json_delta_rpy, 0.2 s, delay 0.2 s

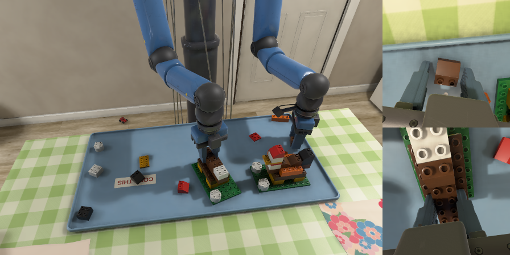R 481 -51 70, 1 0 -100, 30 -95 0, 31. L 414 264 26, 0 0 -100, 96 -27 0, 46. Base. Camera 975 -133 674, -72 5 -69, 10 99 -4

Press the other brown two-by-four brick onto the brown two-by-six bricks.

{"right": {"position": {"x": -0.1, "y": 0.0, "z": 7.2}, "grip": 0.00}}
